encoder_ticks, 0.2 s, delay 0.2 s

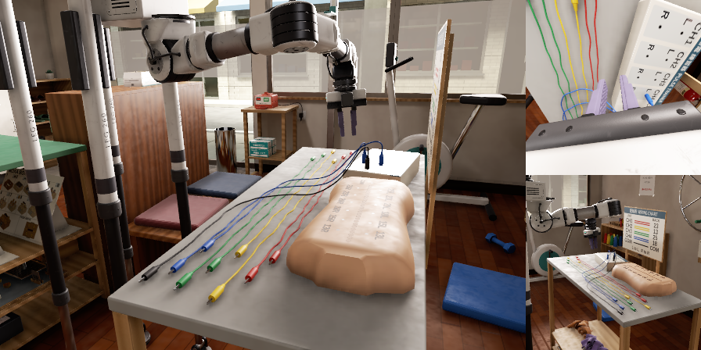R joints 16 100 -97 107 -89 86 -15, 651 274 911, 12 -9 -99, 95 28 9, 22. Torso joints 648. Base. Camera 847 -860 1130, -37 88 -30, 92 38 -3
2226,3187,945,3269,1031,3024,1877,22,648,0,0,2048

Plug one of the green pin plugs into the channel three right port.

2370,3042,984,3452,941,2797,2023,22,646,0,0,2048
